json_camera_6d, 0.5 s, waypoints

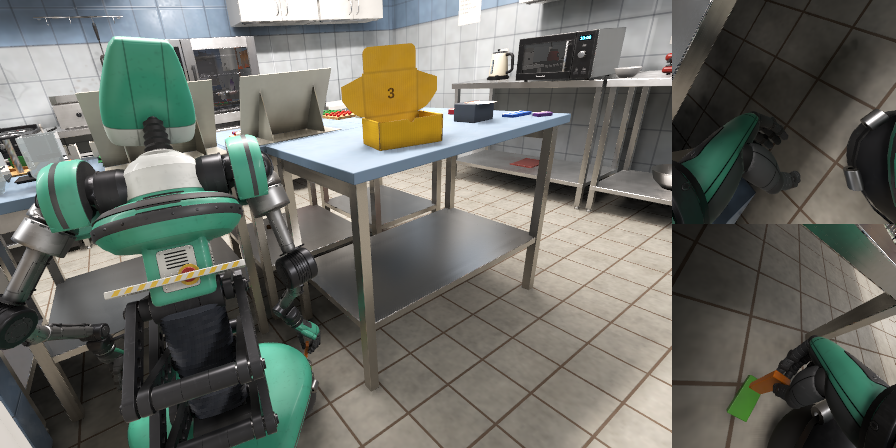R -108 473 1361, -10 92 38, 99 4 16, 7, tips 15 32 125, 22 54 125, 4 54 125, -12 49 122, -28 51 110. L -711 535 1178, 20 98 -8, 13 -11 -99, 52, tips 15 -13 125, 21 -80 125, 4 -80 125, -13 -81 122, -28 -83 109. Base. Camera 1117, -9 -91 -40
{"right": {"position": [-0.108, 0.473, 1.361], "rotation": [-0.135, -0.394, 0.909, 0.985, 0.043, 0.165], "gripper": 0.007, "thumb": [0.015, 0.032, 0.125], "index": [0.022, 0.054, 0.125], "middle": [0.004, 0.054, 0.125], "ring": [-0.012, 0.049, 0.122], "little": [-0.028, 0.051, 0.110]}, "left": {"position": [-0.711, 0.535, 1.178], "rotation": [0.971, -0.186, 0.148, 0.130, -0.106, -0.986], "gripper": 0.052, "thumb": [0.015, -0.013, 0.125], "index": [0.021, -0.080, 0.125], "middle": [0.004, -0.080, 0.125], "ring": [-0.013, -0.081, 0.122], "little": [-0.028, -0.083, 0.109]}, "base": [0.000, 0.000, 0.000]}

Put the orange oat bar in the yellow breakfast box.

{"right": {"position": [-0.122, 0.463, 1.355], "rotation": [-0.136, -0.394, 0.909, 0.985, 0.043, 0.166], "gripper": 0.000, "thumb": [0.015, 0.047, 0.120], "index": [0.020, 0.047, 0.122], "middle": [0.005, 0.048, 0.122], "ring": [-0.012, 0.049, 0.122], "little": [-0.028, 0.051, 0.110]}, "left": {"position": [-0.711, 0.535, 1.178], "rotation": [0.971, -0.186, 0.148, 0.130, -0.106, -0.986], "gripper": 0.053, "thumb": [0.015, -0.013, 0.125], "index": [0.021, -0.081, 0.125], "middle": [0.004, -0.081, 0.125], "ring": [-0.013, -0.081, 0.122], "little": [-0.027, -0.082, 0.109]}, "base": [0.000, 0.000, 0.000]}
